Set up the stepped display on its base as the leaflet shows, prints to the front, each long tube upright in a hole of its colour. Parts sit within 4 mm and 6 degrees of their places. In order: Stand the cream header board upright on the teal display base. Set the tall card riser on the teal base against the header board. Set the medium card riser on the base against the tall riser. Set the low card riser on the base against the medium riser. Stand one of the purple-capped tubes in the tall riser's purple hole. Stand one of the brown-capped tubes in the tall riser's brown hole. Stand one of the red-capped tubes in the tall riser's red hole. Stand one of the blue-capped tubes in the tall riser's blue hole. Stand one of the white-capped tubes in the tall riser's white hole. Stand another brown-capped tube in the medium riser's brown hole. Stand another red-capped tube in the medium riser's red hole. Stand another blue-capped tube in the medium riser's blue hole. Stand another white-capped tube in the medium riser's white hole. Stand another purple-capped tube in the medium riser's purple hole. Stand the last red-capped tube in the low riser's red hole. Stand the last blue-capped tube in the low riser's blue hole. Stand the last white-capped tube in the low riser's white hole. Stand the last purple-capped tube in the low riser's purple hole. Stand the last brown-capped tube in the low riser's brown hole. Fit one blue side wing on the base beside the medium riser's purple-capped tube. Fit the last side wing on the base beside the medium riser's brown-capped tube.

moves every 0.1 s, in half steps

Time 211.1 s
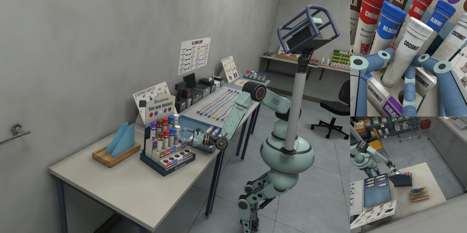C524 R522674575402500520520505598018t500469648i508506646m494507646e623603593

hold
hold
Rt500483499i498496500m499495501
Rt500484498i497495500m499493501
Rt500485498i496494500m499491501
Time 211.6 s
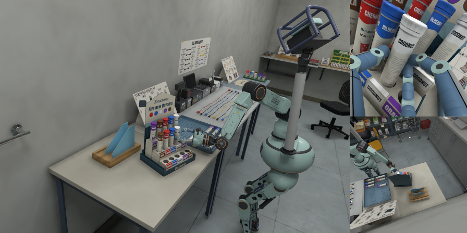C524 R522674575402500520520505598023t500456647i507502647m492502647e623603593

Rt500488498i497498500
Rt500500501i500501500m501498500
Rt500505501i501503499m502503498
Rt500508502m501509499
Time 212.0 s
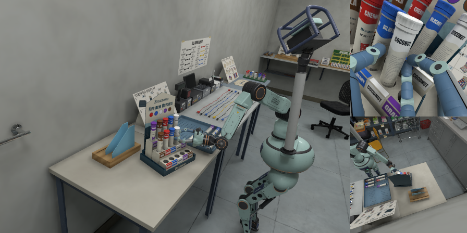C524 R522674575402500520520505598024t500454647i507502647m493501647e623603593

Ri500502500m500510499
Rm501503499
Rt500501500m500498500
hold
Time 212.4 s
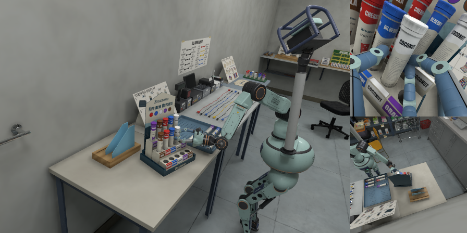C524 R522674575402500520520505598024t500458648i507504647m492506647e623603593

hold
R507498504501500502500m501498500
R521498505
R542494504498502500500
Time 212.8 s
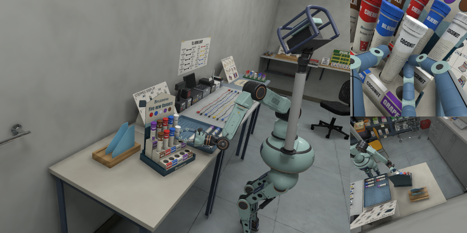C524 R525674575402499520520504598023t500458648i507504647m492504647e623602593

R560492506493508494500t500501499
R567496529482522488500t500502499
R567504555472534479500
R563510571465542473500
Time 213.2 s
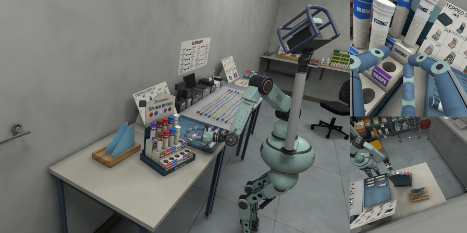C524 R540674584408515536538516591022t500460647i507504647m493504647e630592593

R563512579461546472500
R563514581459548472500
R564514583458548469500
R564514583458548469500
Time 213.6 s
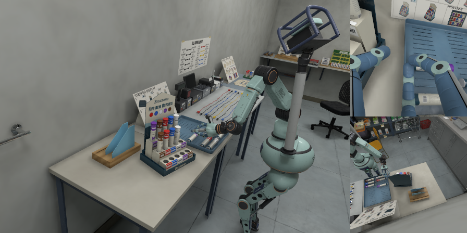C524 R554678603430547554570528566022t500460647i507504647m493504647e636580601

R562514583458548469500
R559516586458548471500
R557518588457548475500
R555520587454548477500
